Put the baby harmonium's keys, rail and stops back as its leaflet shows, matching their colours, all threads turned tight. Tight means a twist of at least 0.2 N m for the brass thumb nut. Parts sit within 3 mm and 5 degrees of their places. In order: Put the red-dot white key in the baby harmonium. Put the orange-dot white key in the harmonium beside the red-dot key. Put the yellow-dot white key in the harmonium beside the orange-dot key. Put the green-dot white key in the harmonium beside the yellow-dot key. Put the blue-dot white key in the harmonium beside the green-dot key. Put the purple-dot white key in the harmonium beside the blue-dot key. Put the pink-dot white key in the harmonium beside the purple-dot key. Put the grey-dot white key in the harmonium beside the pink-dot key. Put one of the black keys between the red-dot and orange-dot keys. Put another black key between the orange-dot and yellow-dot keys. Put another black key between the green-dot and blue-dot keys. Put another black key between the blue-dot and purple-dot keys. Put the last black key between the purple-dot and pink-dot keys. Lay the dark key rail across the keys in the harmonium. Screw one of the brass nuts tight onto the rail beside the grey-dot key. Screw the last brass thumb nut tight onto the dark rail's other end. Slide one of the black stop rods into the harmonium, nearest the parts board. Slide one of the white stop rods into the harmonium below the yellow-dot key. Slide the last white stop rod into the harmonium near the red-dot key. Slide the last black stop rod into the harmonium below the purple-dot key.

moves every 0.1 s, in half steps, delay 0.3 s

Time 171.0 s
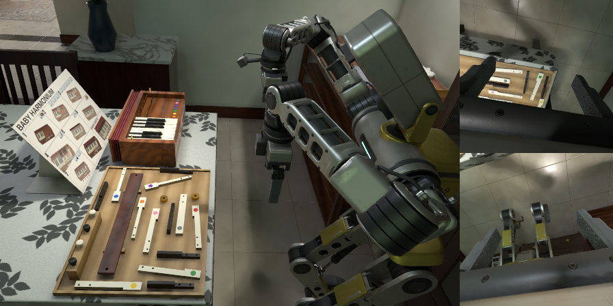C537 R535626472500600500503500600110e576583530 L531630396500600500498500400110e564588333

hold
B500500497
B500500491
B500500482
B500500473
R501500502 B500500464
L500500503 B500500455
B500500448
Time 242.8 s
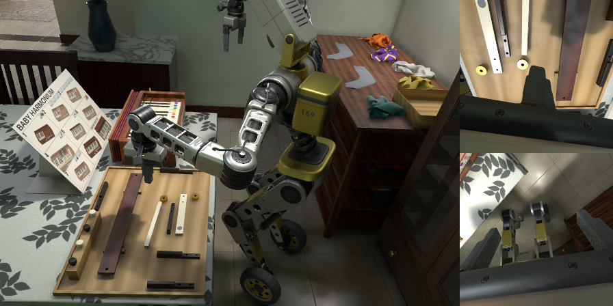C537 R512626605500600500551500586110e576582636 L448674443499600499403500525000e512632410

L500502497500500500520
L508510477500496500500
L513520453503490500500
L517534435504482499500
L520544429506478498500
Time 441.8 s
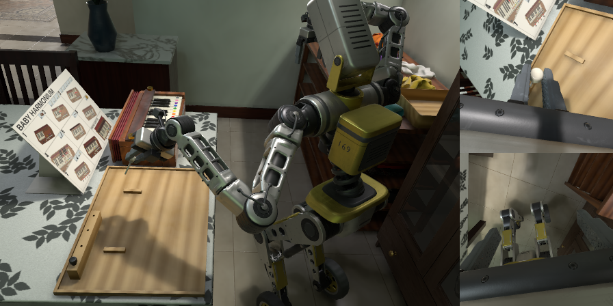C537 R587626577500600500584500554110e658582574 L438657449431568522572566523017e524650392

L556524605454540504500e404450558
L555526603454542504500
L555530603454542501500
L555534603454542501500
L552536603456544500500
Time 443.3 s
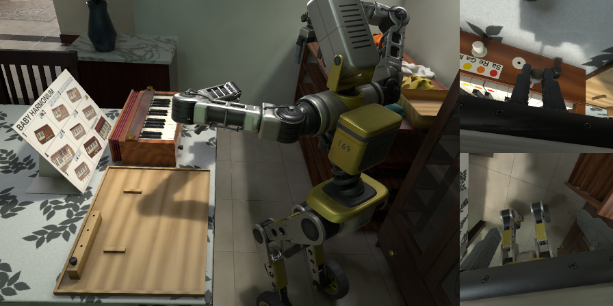C537 R587626578500600500584500554110e658582574 L478690534442582499504502400017e476628475

L483514500
L488506501
hold
hold
L494498499501500502500
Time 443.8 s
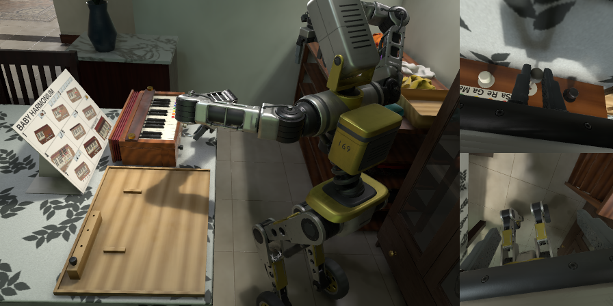C537 R587626577500600500584500554110e659582574 L475699538443582499501500400017e477630477

L487498499
L488500501
L491500501
L492500499
L492500499
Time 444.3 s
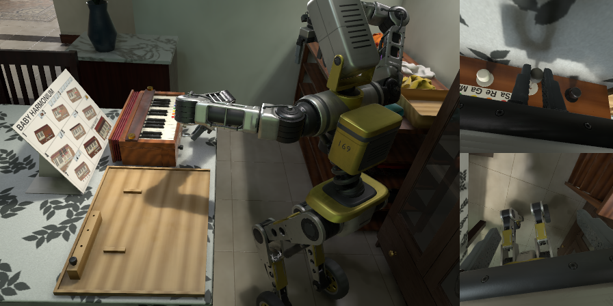C537 R587626577500600500584500554110e659582574 L473699538442582499501500400017e477630476

L493500500
L493500500
hold
hold
hold
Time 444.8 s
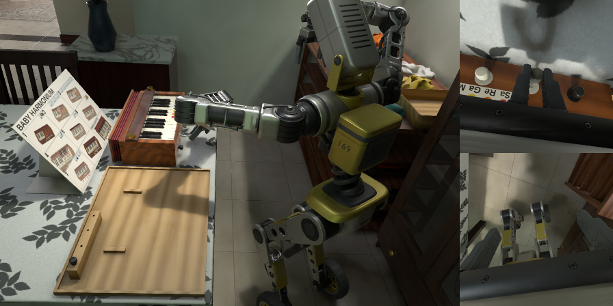C537 R587626577500600500584500554110e659582574 L471699538442582499501500400017e476630475

L487498499
L473500500
L468500501
L470500500
L477500499
L486500501
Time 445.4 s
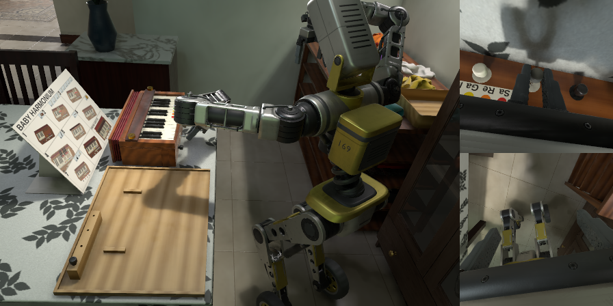C537 R587626577500600500584500554110e659582574 L468699538442582500501500400017e476630474

L493500500
L497500500500500500515
hold
hold
hold
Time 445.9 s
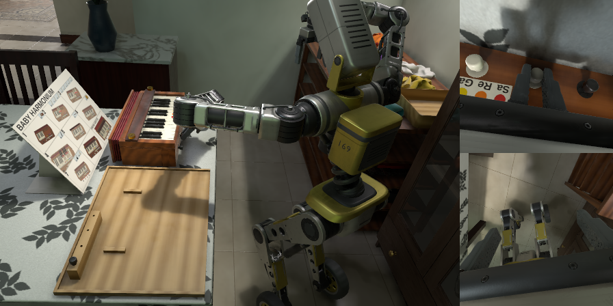C537 R587626577500600500584500554110e659582574 L463699538443582500501500400017e476630472

L503496500
L516480501
L527462500
L525450494503498500500
L514440482504494499500
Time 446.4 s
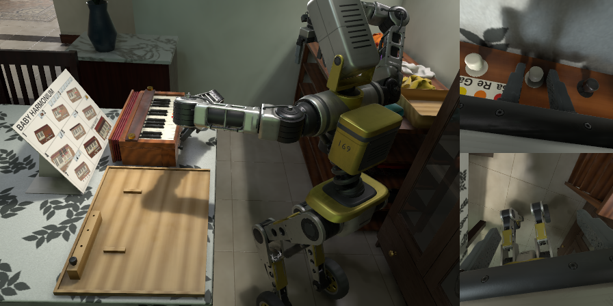C537 R587626577500600500584500554110e659582574 L463698538442582500501500400032e476630472

L500428456511486502500
L490422428520476503500
L479428409532464504500
L469440396541454505500
L463452388542450504500
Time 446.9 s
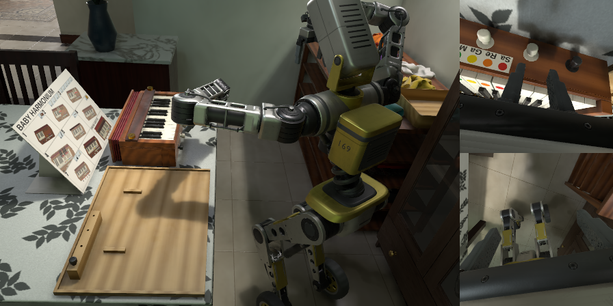C537 R587626578500600500584500554110e658582574 L467683533442581501506505400032e475625466

L461462385544450503500
L460468383547450503500
L458474385547452503500e576536366
L455478384547454503500e589546378
L454482382547454500500e600552396
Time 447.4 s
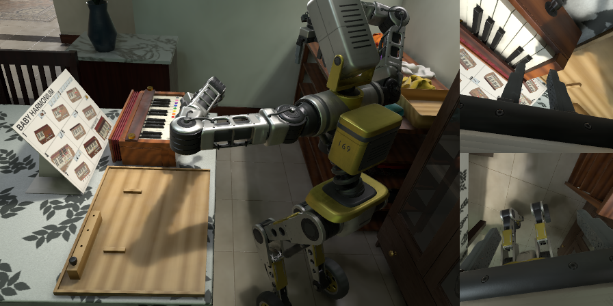C537 R587626578500600500584500554110e659582574 L459667504437578505544541420032e480626430

L456486381549454499500e607554412
L454490382549454499500e605554431
L453492381549456499500e599556453
L453494381550456498500e588556471
L454498382550456498500e573552484
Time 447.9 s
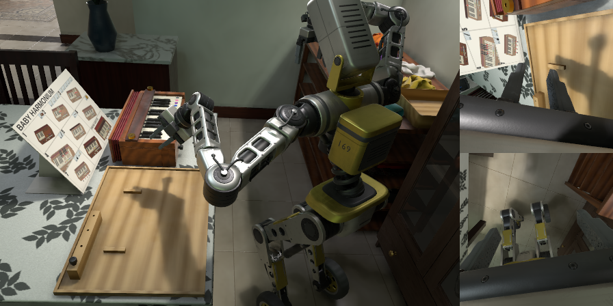C537 R587626577500600500584500554110e659582574 L448661472432573511568568473032e506639399

L453500384550458498500e555550497
L451502382552458497500e536544506
L451504382552458494500e521538509
L453510384552460494500e507532513
L452514386552462494500e495526514
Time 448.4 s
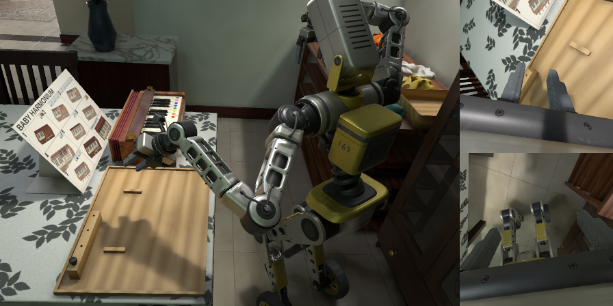C537 R587626577500600500584500554110e658582574 L435660439428567516568564536032e528654392

L452518386552462494500e483518515
L452522386552462494500e473510514
L452532389545468494500e463500514
L455540397536474496500e456494515
L466544423522484496500
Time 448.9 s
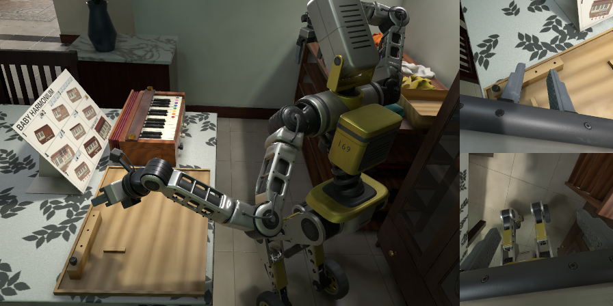C537 R587626577500600500584500554110e659582574 L422663406424561522547528584032e528662395

L479544454509492499500
L489542478
L495538494
L500522500
hold
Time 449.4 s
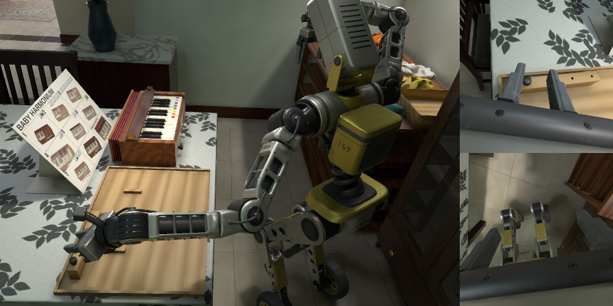C537 R587626577500600500584500554110e659582574 L413674382422557524529499596032e519661398

hold
hold
L490526503
L482550506
L482548506
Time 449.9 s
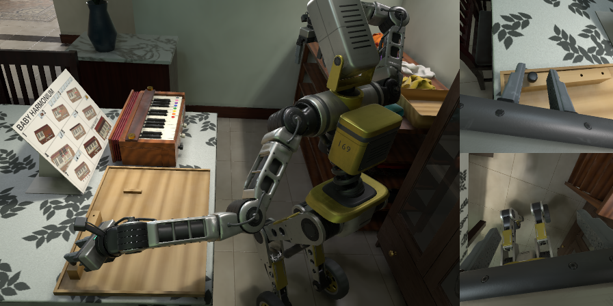C537 R587626577500600500584500554110e658582574 L412680381421557523529500596032e519662399

L488536504
L492524503e489508513
L496516501e491508511
hold
L500502500500500500468
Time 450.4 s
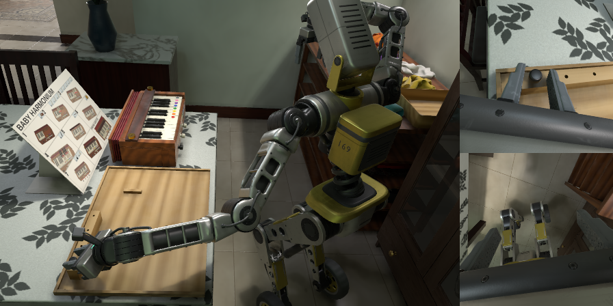C537 R587626577500600500584500554110e658582574 L409690382422557523529500596032e516664402

hold
L500500500
hold
L500494500
L500464500
L500430500
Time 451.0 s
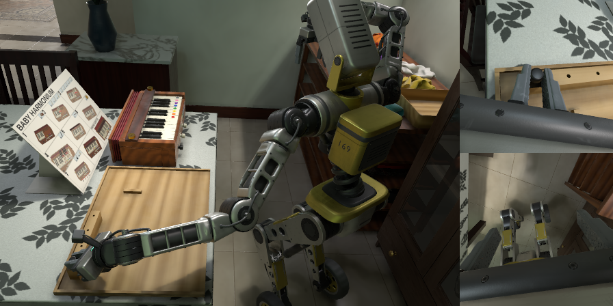C537 R587626577500600500584500554110e659582574 L408691382421557523529500596017e515665403

L502410506
L506402515496502501500e503472480
L518410541488508501500e515486484
L529424570481514504500e530498483
L541442594469520505500e537502483
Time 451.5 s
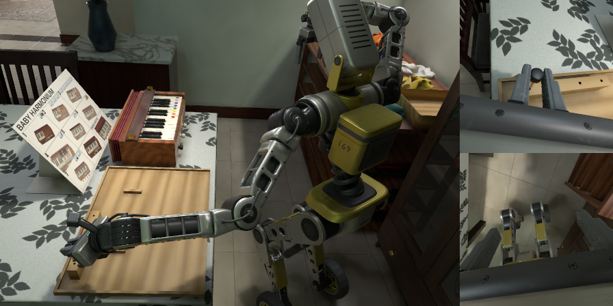C537 R587626577500600500584500554110e658582574 L408675383422558523529501596017e516660400

L548458611461526504500e535500484
L550472620456530505500e529496486
L552482623456534505500e522492486
L552490623456534505500e509484489
L551496624456534505500e497480492
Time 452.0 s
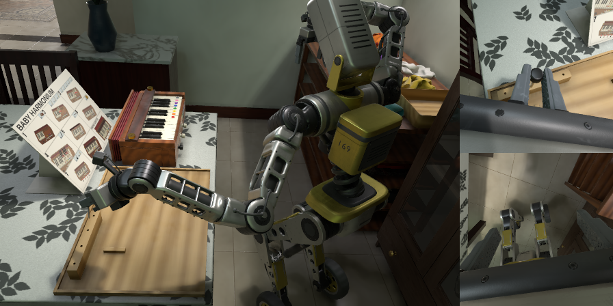C537 R587626577500600500584500554110e658582574 L418658407423561520544528585017e523659395

L552500626455534503500e482472496
L552502626455536503500e466464500
L551506624457536502500e452458505
L552510623457536502500e436454517
L552512623460536502500e422448532
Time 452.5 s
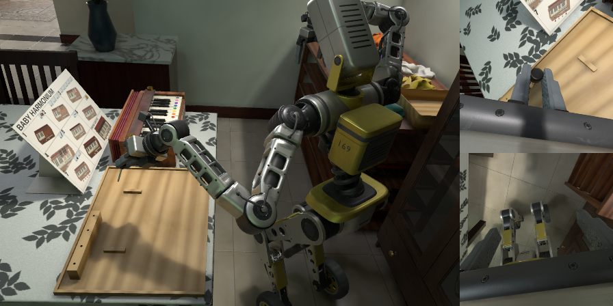C537 R587626577500600500584500554110e658582574 L432656441427566516564560548017e524654393

L549514622460536502500e409444549
L549516622458536501500e399442568
L549518622458536501500e397444590
L549520622458538501500
L548520624460538499500
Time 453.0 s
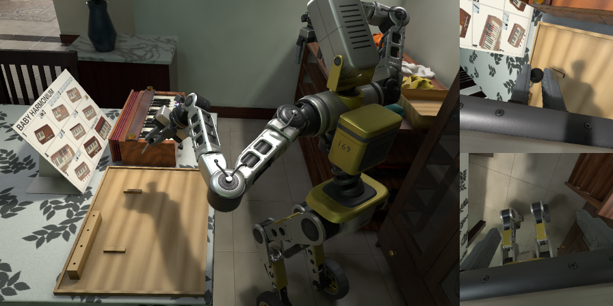C537 R587626577500600500584500554110e658582574 L446659476430571513571571497017e505640399

L548524624460538499500
L548526624460538499500
L547528622462540498500
L547530622463540497500e485472647
L547534622463540497500
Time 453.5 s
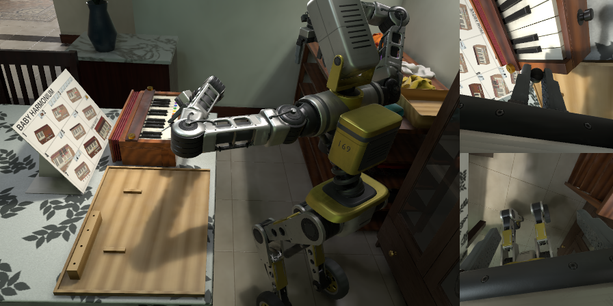C537 R587626577500600500584500554110e658582574 L459665510434575507561559446017e480625431

L545536623463542497500
L541540621462542495500
L538544621464542494500
L535552620466542495500
L531558614470538497500
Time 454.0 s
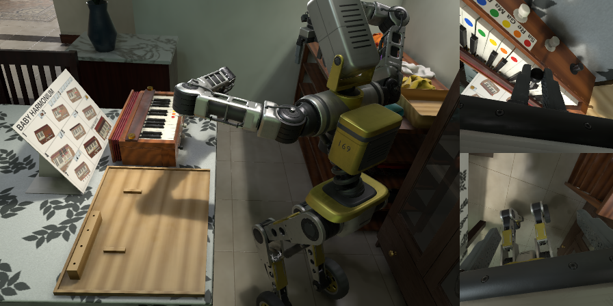C537 R587626577500600500584500554110e658582574 L472676547439579502531526409017e478620480

L519564597479528498500
L505566578486518498500
L492554547494510499500
L487538519500506500500
L482524506
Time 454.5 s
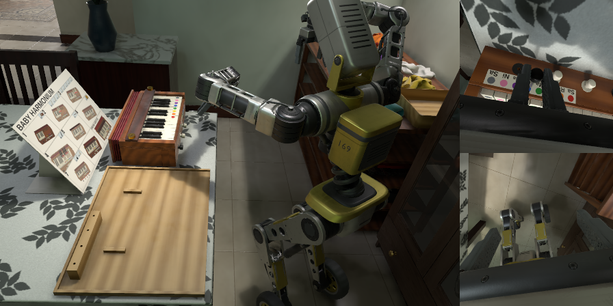C537 R587626578500600500584500554110e658582574 L478691573442582498504501400017e491626505

L481514501
L488506501
hold
hold
hold
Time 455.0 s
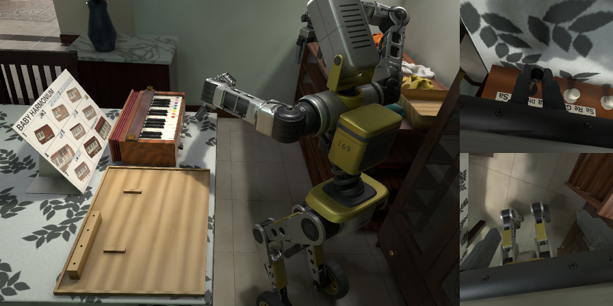C537 R587626577500600500584500554110e658582574 L475699578443582500501500400017e495632510

L494500499
L489498498
L489498498
L491500501
L493500500
L493500500
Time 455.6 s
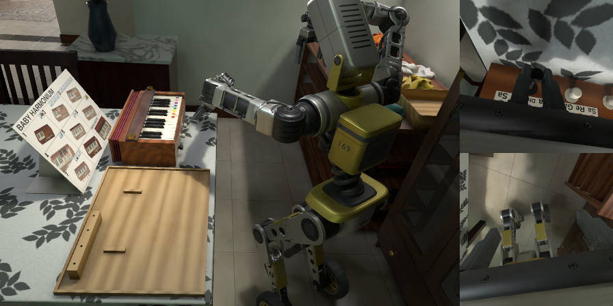C537 R587626577500600500584500554110e659582574 L473699578443582500501500400017e495632510

L493500500
L494500502
hold
L500500500
hold
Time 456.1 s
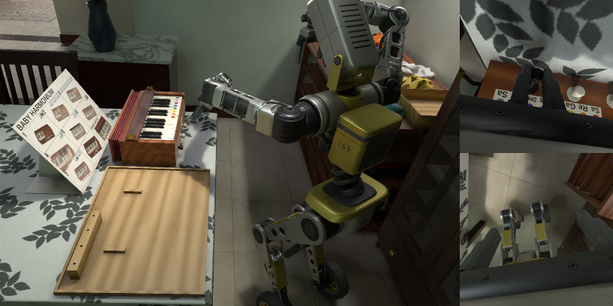C537 R587626577500600500584500554110e659582574 L471699578443582500501500400017e495632509

hold
L487500499
L473500500
L467500499
L470500500
L477500499
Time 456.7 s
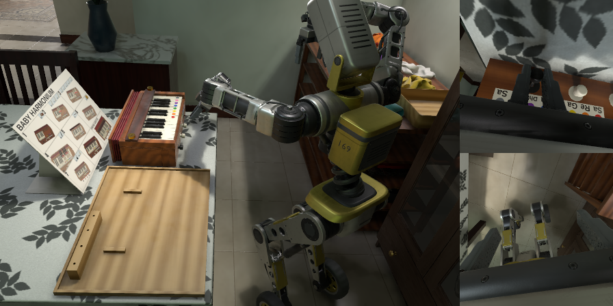C537 R587626577500600500584500554110e659582574 L468699578443582500501500400017e494632509

L486500501
L491498501
L498500501500500500515
hold
hold
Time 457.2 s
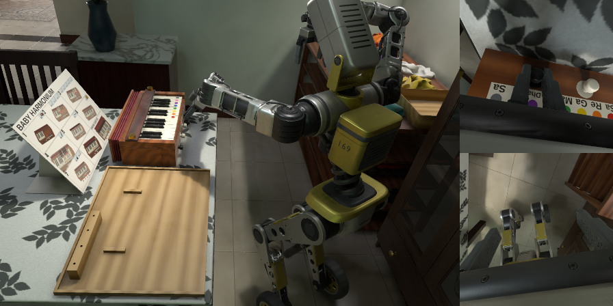C537 R587626577500600500584500554110e659582574 L462699578443582500501500400017e494633509

L500500500
L503496500
L514480499
L527462500500500500513
L527444500
L522430499
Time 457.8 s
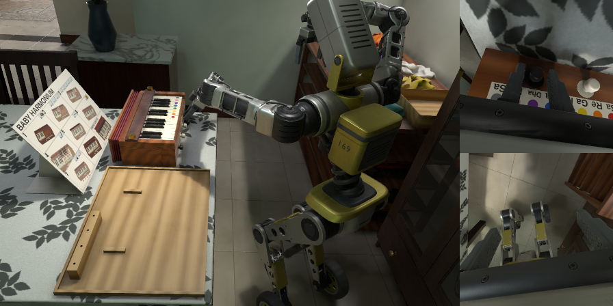C537 R587626578500600500584500554110e659582574 L463698578443582500501500400032e494632509

L523412498
L527400500
L523410501
L517432500
L510464500
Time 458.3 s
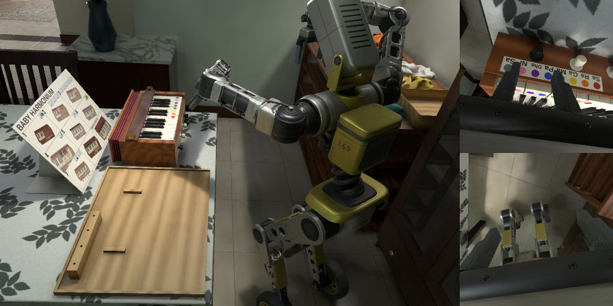C537 R587626577500600500584500554110e658582574 L469681578443582500501500400045e493623507

L503490500
hold
hold
hold
hold
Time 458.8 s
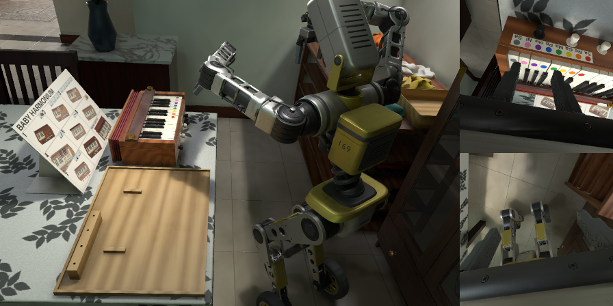C537 R587626577500600500584500554110e658582574 L473666578443582500501500400045e494616507

hold
hold
hold
hold
hold
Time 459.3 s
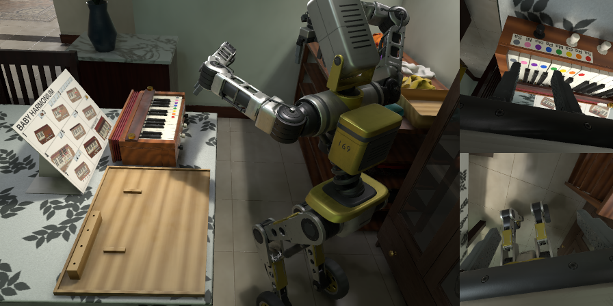C537 R587626577500600500584500554110e659582574 L473666578443582500501500400045e494616507

hold
hold
hold
hold
hold
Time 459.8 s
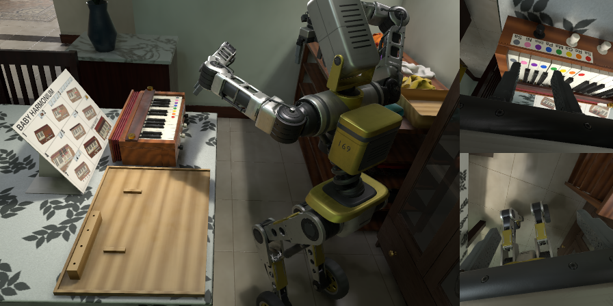C537 R587626577500600500584500554110e659582574 L473666578443582500501500400045e494616507

done
